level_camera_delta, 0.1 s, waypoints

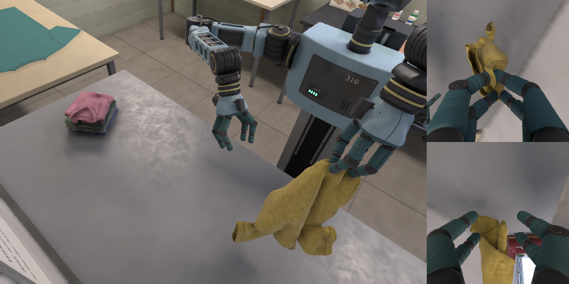R 113 546 502, 23 83 -51, 86 7 51, 55, tips 19 -36 131, 19 35 131, -19 36 131, -19 -35 131. L 266 359 280, -25 94 -22, -26 -28 -92, 0, tips 19 -1 128, 19 -10 133, -19 -4 132, -19 9 130. Base. Camera 787, 6 74 67, 100 -9 0

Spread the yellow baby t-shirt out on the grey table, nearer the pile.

R505497495493504496501t500500500i500500500r500500500 L496506495507479501500t499466469i500552439m500547441r500452446 B500500500
